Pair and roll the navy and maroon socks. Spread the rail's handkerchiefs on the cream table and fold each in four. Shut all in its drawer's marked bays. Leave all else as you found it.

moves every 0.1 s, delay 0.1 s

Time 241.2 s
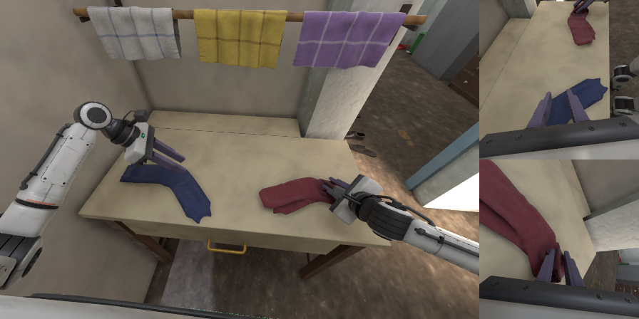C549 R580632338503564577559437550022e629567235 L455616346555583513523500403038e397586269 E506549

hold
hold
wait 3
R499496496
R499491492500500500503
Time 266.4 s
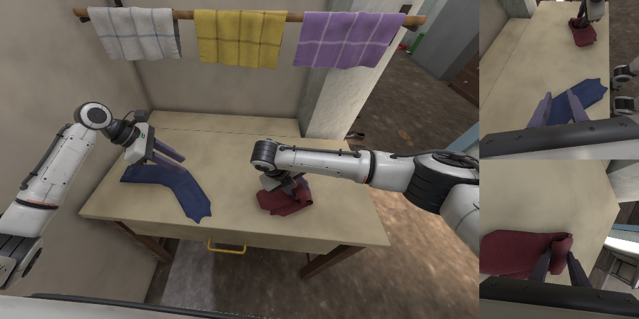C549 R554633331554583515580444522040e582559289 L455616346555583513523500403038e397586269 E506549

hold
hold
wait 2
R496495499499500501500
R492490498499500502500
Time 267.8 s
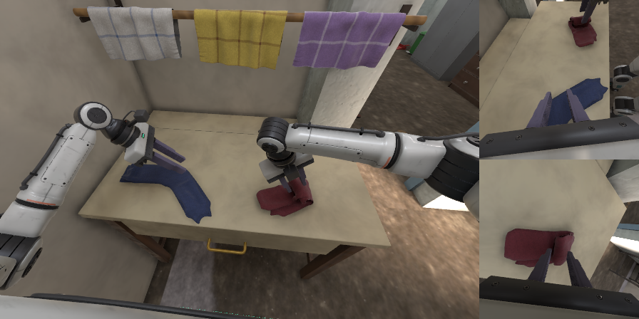C549 R548623330539592510589460522040e588551289 L455616346555583513523500403038e397586269 E506549

R504499499496504517500
R507499500496504517503
R510498501497504517500
R512498501497504516500
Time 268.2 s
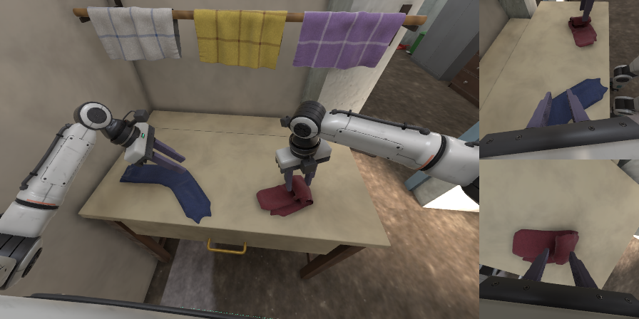C549 R549622329514599503597486519052e600551283 L455616346555583513523500403038e397586269 E506549

R513499502497503514500
R514499503498503513504
R513499502498503511500
R512500502498502509500
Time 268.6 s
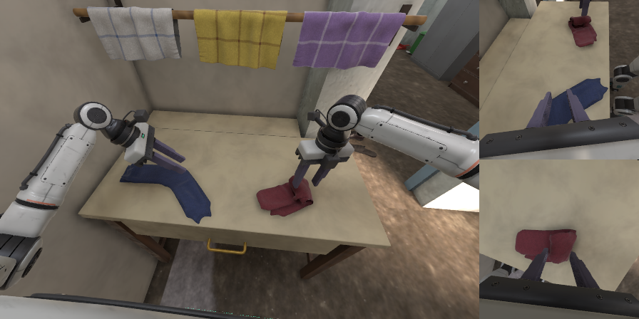C549 R555621330491600499599509514056e611553275 L455616346555583513523500403038e397586269 E506549

R507500501499501505500
R503500500
R500500500500500500500
hold
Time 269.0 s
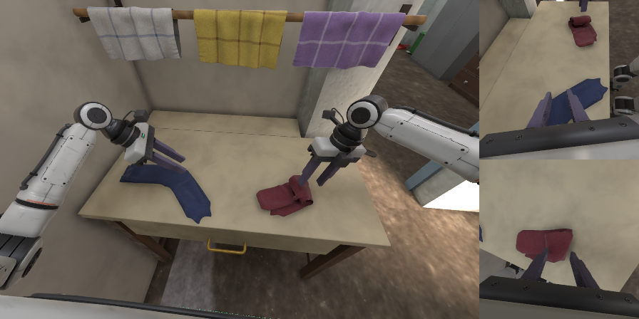C549 R558621331483598498598517511056e614554271 L455616346555583513523500403038e397586269 E506549

R500501500
R500505500
R500509500
R500512501500501500500
R500513501
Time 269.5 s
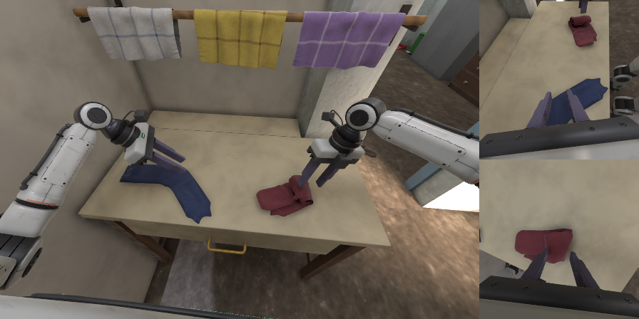C549 R558623331483598498598517511056e614554271 L455616346555583513523500403038e397586269 E506549

R499514500
R499515500500501500500
R500515500
R500513501
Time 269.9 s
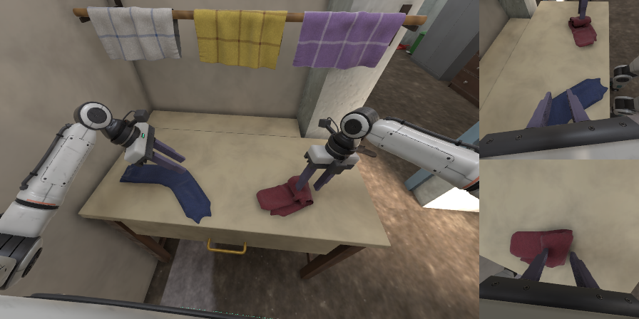C549 R558629331483598498598517510056e613557271 L455616346555583513523500403038e397586269 E506549

R498512500
R497510499
R497505500
hold
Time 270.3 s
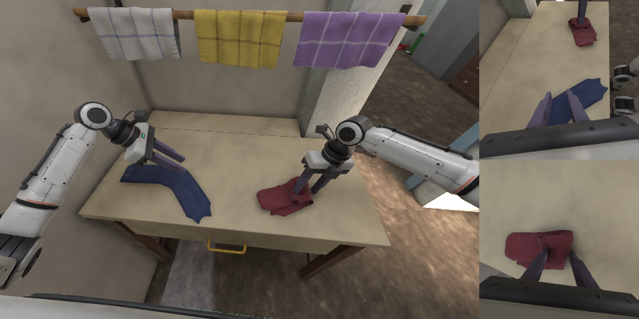C549 R557634331483598498598517510056e612559271 L455616346555583513523500403038e397586269 E506549

R500501500
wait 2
R500502500
R500504500
R500505500
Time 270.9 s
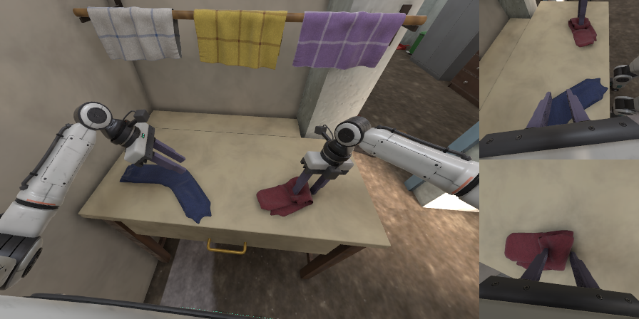C549 R557635331483598498598518510056e612560271 L455616346555583513523500403038e397586269 E506549

R500505500
R500505500
R500500500500500500500
hold
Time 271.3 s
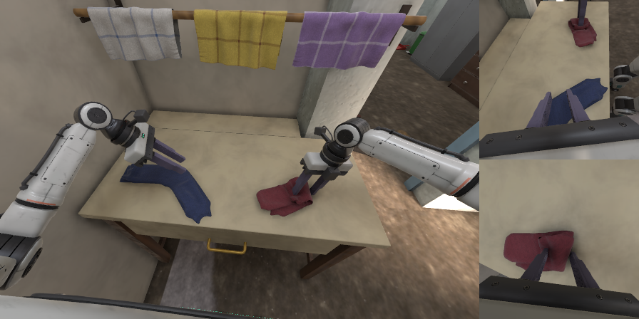C549 R557636331482598498598518510056e612560271 L455616346555583514523500403038e397586269 E506549

hold
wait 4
R501502499500500499500
R501502499500500499486
R499502499
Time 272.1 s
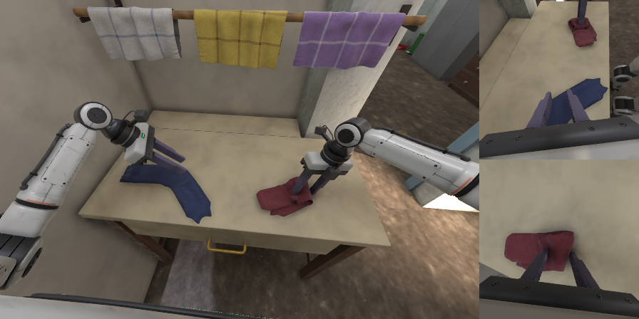C549 R557635331482598498598518510056e612560271 L455616346555583513523500403038e397586269 E506549

R497502499500500499472
R496502499
R497503499499500499490
R496503499499500500490
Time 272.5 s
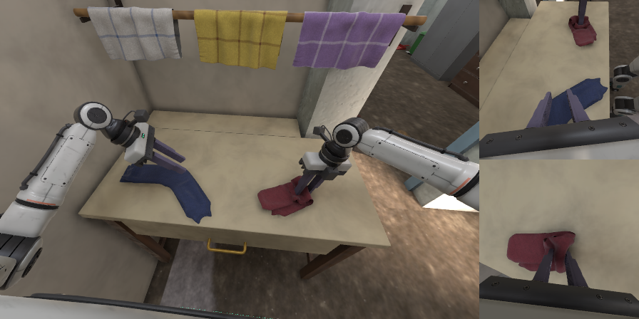C549 R556635331482598499598518510029e611560272 L455616346555583514523500403038e397586269 E506549

R496503499500500500490
R495504499500500500490
R495505498499500499492
R496504498499500499492
